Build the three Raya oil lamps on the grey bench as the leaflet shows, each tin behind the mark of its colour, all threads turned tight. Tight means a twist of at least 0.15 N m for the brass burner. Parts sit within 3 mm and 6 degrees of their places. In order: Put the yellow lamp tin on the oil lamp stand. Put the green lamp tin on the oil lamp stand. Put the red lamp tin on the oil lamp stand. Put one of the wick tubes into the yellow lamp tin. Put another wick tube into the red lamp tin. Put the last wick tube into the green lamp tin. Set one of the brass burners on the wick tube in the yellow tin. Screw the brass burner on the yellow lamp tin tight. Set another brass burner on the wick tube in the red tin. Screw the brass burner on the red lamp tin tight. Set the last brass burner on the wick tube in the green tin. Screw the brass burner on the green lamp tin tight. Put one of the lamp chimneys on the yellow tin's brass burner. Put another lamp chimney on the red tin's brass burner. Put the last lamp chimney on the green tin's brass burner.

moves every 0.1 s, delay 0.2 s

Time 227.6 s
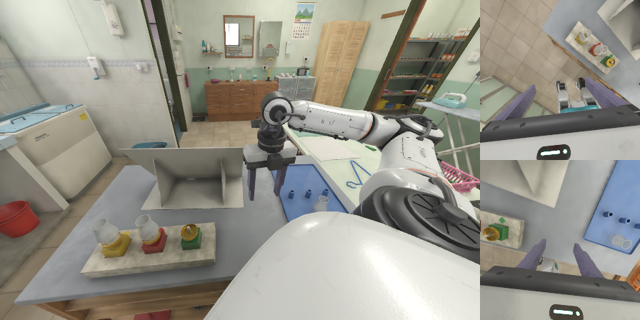C534 R521593339499600500598501522071e592540331 L412539262500600500562500579128e413485188 E448534

R550507512
R550508512e526497458
R550507513e521487460
R550506514
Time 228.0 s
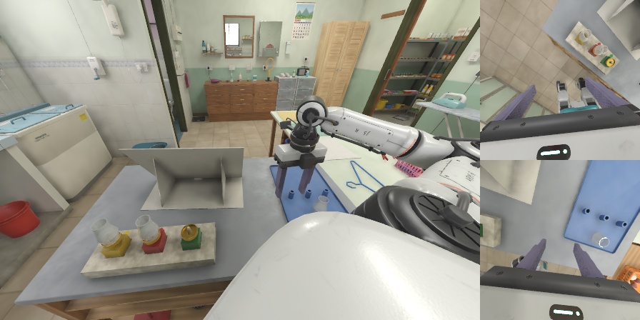C534 R543597344499600500598501522071e607546313 L412539262500600500562500579128e413485188 E448534

R550506514
R550509513
R544513512
R537518510e504503484
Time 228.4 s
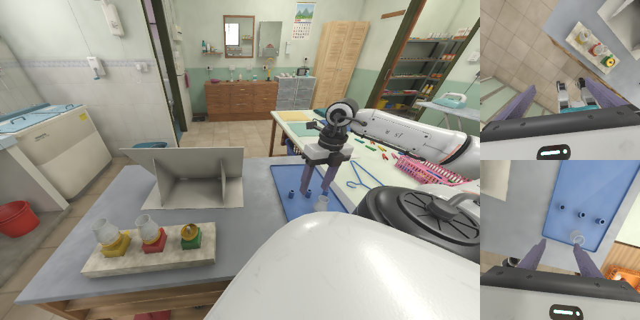C534 R565599350499600500598501522071e615542297 L412539262500600500562500579128e413485188 E448534

R521521506e502505491
R507521502e501506495
R500513500e500502499
R499505500
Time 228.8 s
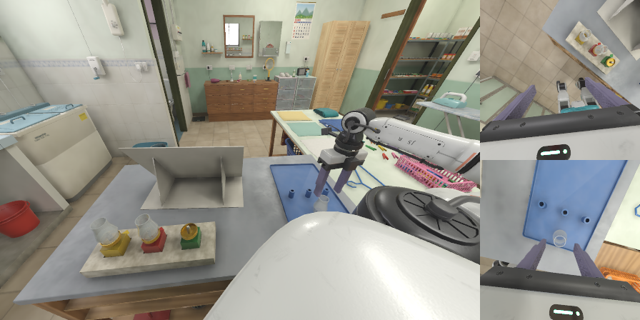C534 R578607353500600499598501522071e616543289 L412538261500600500562500579128e413485188 E448534

hold
R500500500
hold
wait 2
R500506500
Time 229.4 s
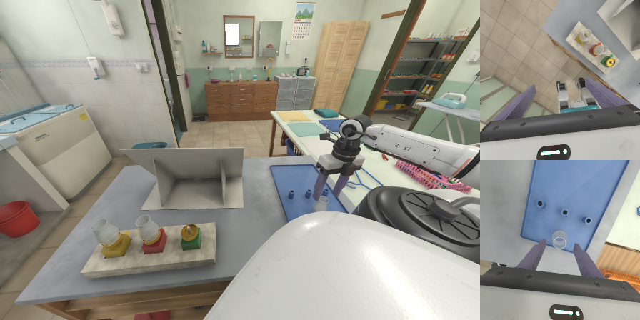C534 R578610353500600500598500522071e617544289 L412539262500600500562500579128e413485188 E448534

R499513500
R499522500
R500528500e499505502
R500529500e499507502
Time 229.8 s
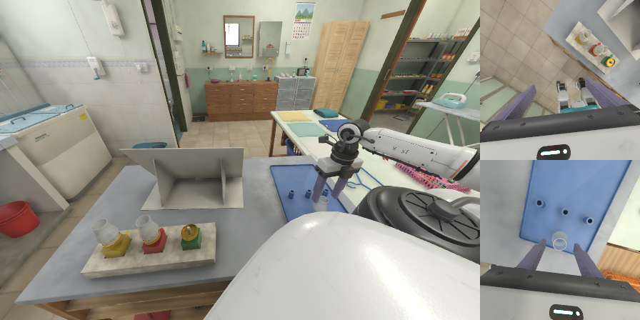C534 R578614353500600500598500522071e616544289 L412539262500600500562500579128e413485188 E448534

R500527500e499506502
R500520500
R500513500
R500506500
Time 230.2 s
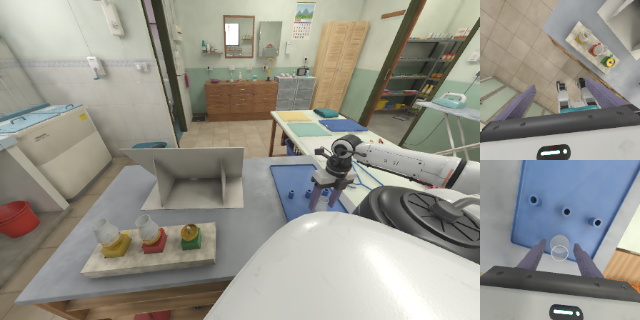C534 R578627353500600499598500522071e616546290 L412539262500600500562500579128e413485187 E448534

hold
hold
R500500500500500500474
hold
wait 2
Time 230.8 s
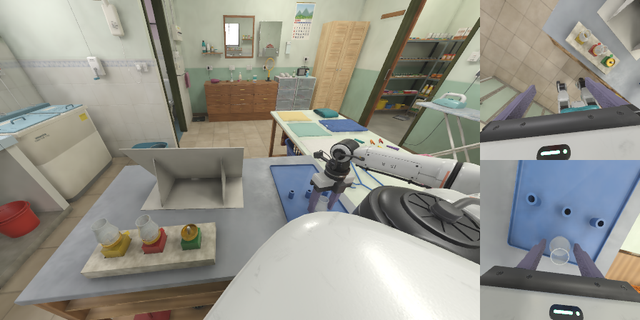C534 R578629353500600500598500522071e616547291 L412539262500600500562500579128e413485188 E448534

hold
hold
R500499500500500500493
R500499500500500500504
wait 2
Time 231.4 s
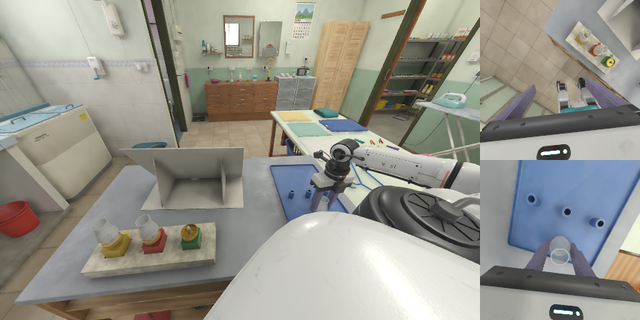C534 R578629353500600500597500522051e616546291 L412539262500600500562500579128e413485188 E448534

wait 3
R499492500
R496485499
R481483494
R466484489e498500509
R456486487e496502516
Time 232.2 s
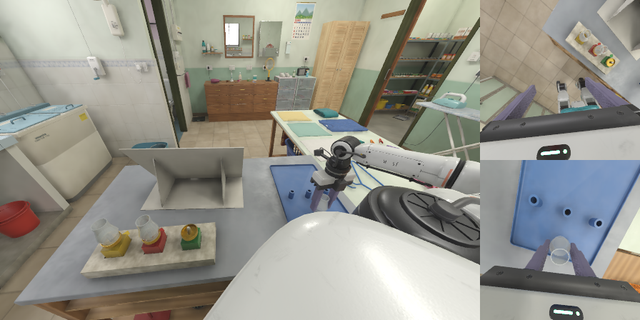C534 R577626353500600500598500522051e616546290 L412539262500600500562500579128e413485188 E448534

R452487487e493500524
R450488486e490499530
R450488485e487500533
R451488485e483499536
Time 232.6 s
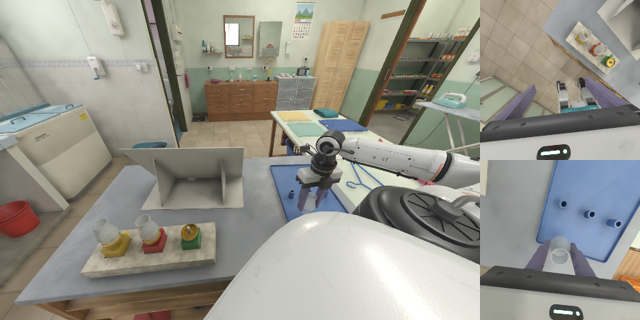C534 R559619348501600501598499522051e614545297 L412539262500600500562500579128e413485188 E448534

R451488485e479498539
R450488485e474497542
R450488485
R451488486
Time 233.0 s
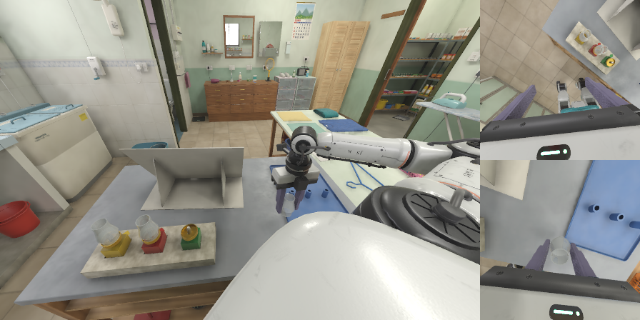C534 R537614342501600500598499522051e607545313 L412539262500600500562500579128e413485188 E448534

R451487486
R450487486
R450488486
R451488485
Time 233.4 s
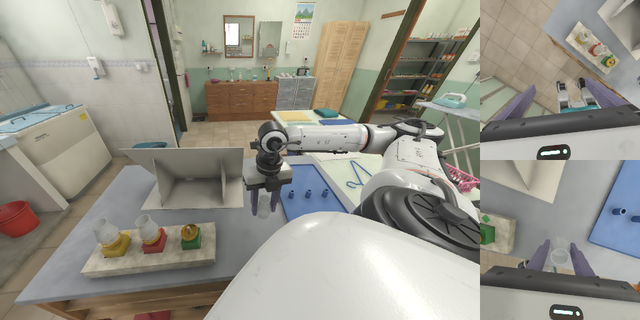C534 R516608335501600500597499522051e590541333 L412539262500600500562500579128e413485188 E448534

R451488485e446485523
R450487486e443483518
R450487486e443486513
R451488485
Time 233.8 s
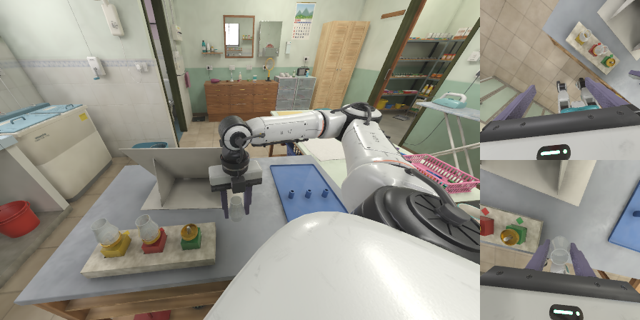C534 R494603329501600500598499522051e566536346 L412539262500600500562500579128e413484188 E448534

R452490486
R455495487
R461502489
R477512493
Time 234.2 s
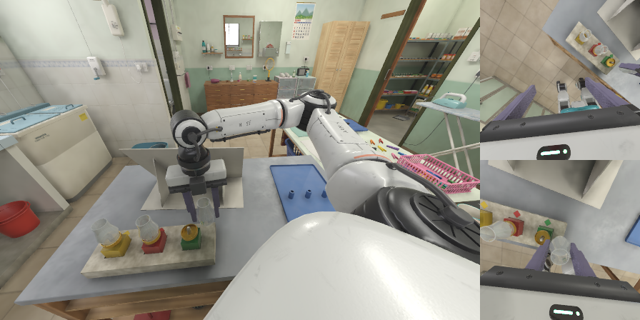C534 R472598322501600500598499522051e542531350 L412539262500600500562500579128e413485188 E448534

R493519498
R500514501
R501505501
R500501500
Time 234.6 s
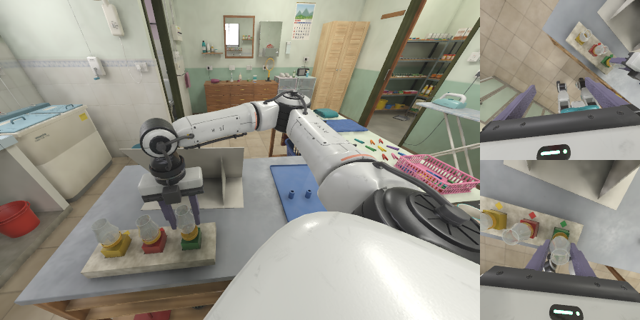C534 R461602319500600500598500522051e530532349 L412539262500600500562500579128e413485188 E448534

hold
hold
hold
R500501500
R500503500
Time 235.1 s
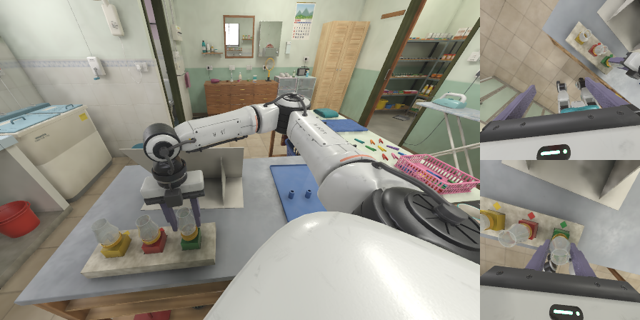C534 R461604319500600500598500522051e530533349 L412539262500600500562500579128e413485187 E448534

R501505500
R500506500
R500506500
R500506500
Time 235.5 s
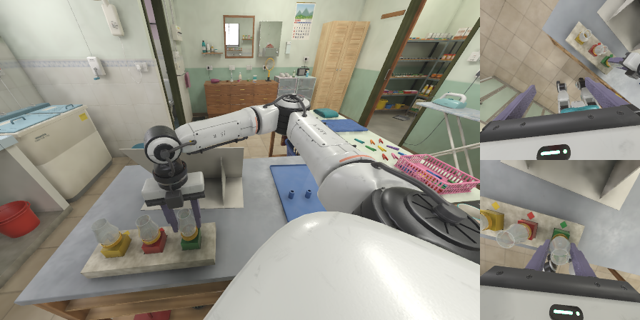C534 R461605319500600500597500522051e530533349 L412539262500600500562500579128e413485188 E448534

R501505500
R500505500
R500504500
hold
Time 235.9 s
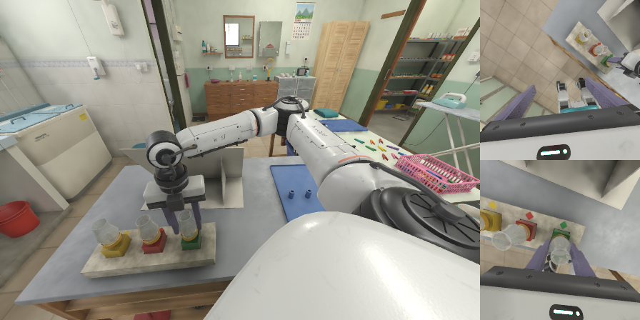C534 R462608319500600500597500522051e530534350 L412539262500600500562500579128e413485188 E448534

hold
R500500500500500500516
hold
hold
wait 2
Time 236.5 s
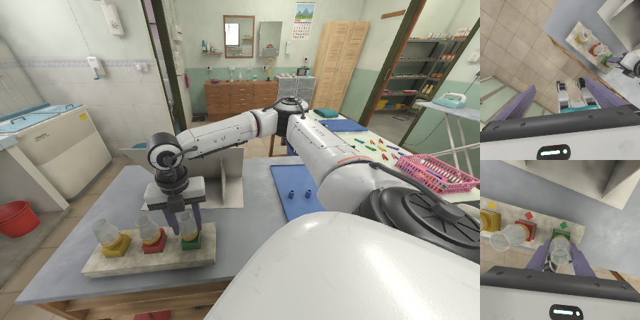C534 R462608319500600500598500522051e530535350 L412539262500600500562500579128e413485188 E448534

hold
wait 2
R500492500
R500482500
R500469500
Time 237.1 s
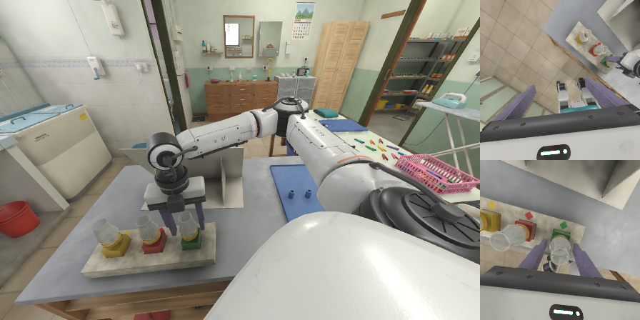C534 R462608319500600500598500522067e530535350 L412539262500600500562500579128e413485188 E448534

R500459500500500500540e502480498
R502453496500500499540
R505453490500500499540
R511464478500500500540
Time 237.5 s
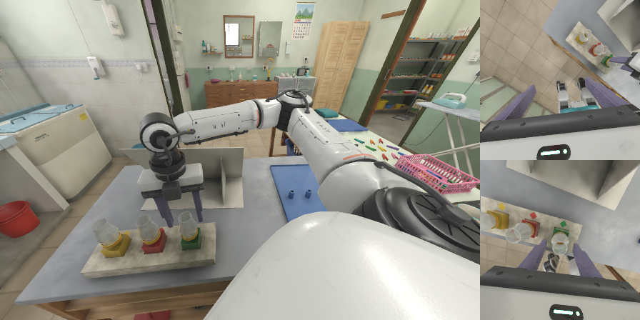C534 R461596319499600500598501522067e531529349 L412539262500600500562500579128e413485188 E448534

R517477467500500500536
R517486469
R512491477
R506496487
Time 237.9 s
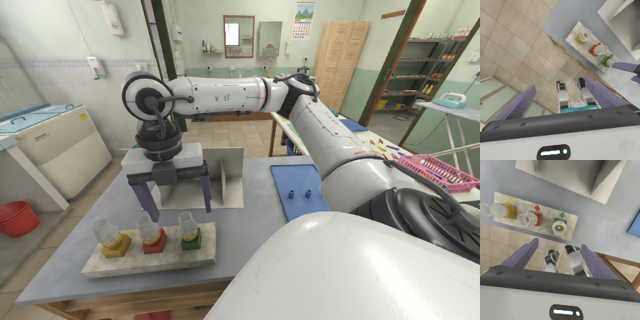C534 R466580310499600500598501522119e531522348 L412539262500600500562500579128e413485188 E448534

R502499495
hold
R500500500
hold
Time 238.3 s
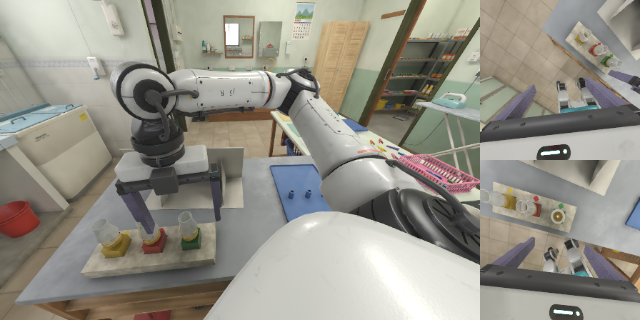C534 R469577304500600500598500522128e530520347 L412539262500600500562500579128e413485188 E448534

hold
hold
hold
hold
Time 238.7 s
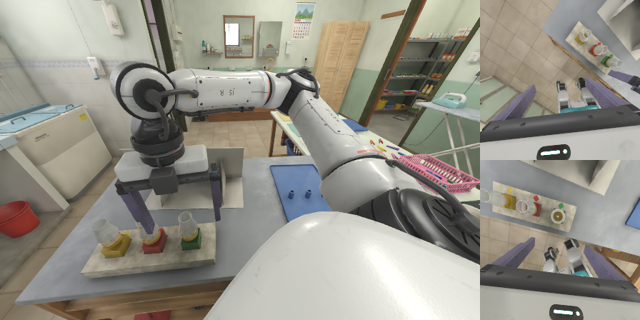C534 R469577304500600500598500522128e530520347 L412539262500600500562500579128e413485188 E448534

hold
hold
hold
hold
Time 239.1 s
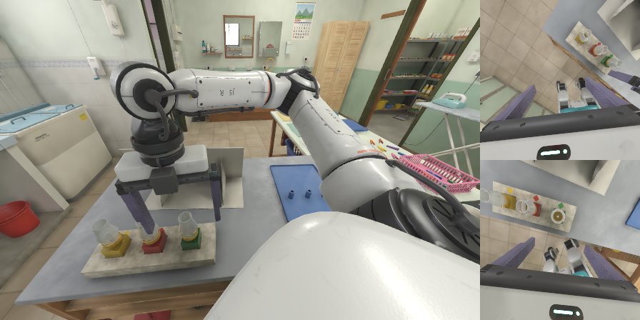C534 R469577304500600500598500522128e530520347 L412539262500600500562500579128e413485188 E448534

done
